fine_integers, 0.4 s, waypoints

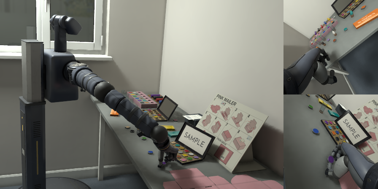R 266 -748 -2, 3 1 -100, 90 43 3, 13, tips 17 26 106, 17 65 108, 6 43 70, -10 41 63, -21 39 57. L 383 322 80, 4 2 -100, -94 34 -3, 22, tips 16 -21 106, 17 -72 108, 6 -43 74, -9 -40 66, -21 -39 59. Base. Camera -599 -1757 659, 56 79 -24, 82 -56 6
26624,-74796,-244,16682,26412,409,1277,1711,2628,10635,1744,6477,10811,628,4332,7028,-1028,4102,6294,-2113,3949,5673,38284,32240,7987,-17754,25312,-78,2165,1638,-2105,10634,1669,-7213,10767,622,-4327,7417,-947,-4005,6552,-2095,-3943,5910,0,0,0

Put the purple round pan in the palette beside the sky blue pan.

27490,-71754,3756,16694,26396,415,1200,1715,2652,10580,1750,6284,10759,623,4328,7064,-1050,4121,6290,-2152,3943,5715,38328,32315,8043,-17754,25301,-101,2166,1632,-2101,10632,1655,-7122,10756,624,-4328,7427,-951,-3997,6548,-2128,-3947,5782,-5,-1,0
